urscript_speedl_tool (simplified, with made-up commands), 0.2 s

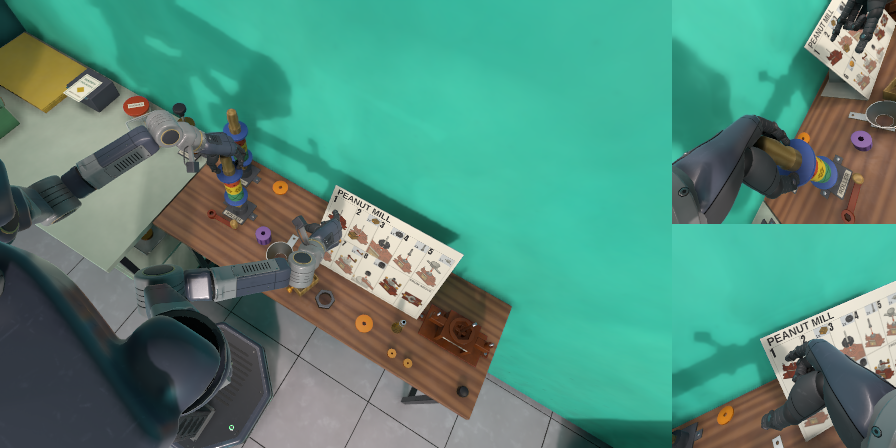R 41 1003 492, -28 65 71, 93 1 36, 62, tips 15 -5 124, 15 99 126, 6 44 74, -10 40 66, -21 39 60. L -226 979 632, 1 100 0, -91 1 -43, 43, tips 15 -18 124, 23 -76 126, 6 -76 125, -10 -40 64, -21 -39 58. Base. Camera 1245, 8 90 43, 100 -9 0

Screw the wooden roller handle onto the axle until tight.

right: speedl(in_tool([0.000, 0.000, 0.000, 0.00, 0.00, 0.00]), a=5)
right: rq_move(90)
right: set_thumb([0.000, 0.000, 0.000])
right: set_index([0.000, 0.000, 0.000])
right: set_middle([0.000, 0.000, 0.000])
right: set_ring([0.000, 0.000, 0.000])
right: set_little([0.000, 0.000, 0.000])
left: speedl(in_tool([0.001, 0.002, -0.005, -0.02, -0.02, -1.20]), a=5)
left: rq_move(140)
left: set_thumb([0.000, 0.000, 0.000])
left: set_index([0.000, 0.000, 0.000])
left: set_middle([0.000, 0.000, 0.000])
left: set_ring([0.001, 0.001, 0.006])
left: set_little([-0.003, -0.001, 0.006])
set_base([0.000, 0.000, 0.00])
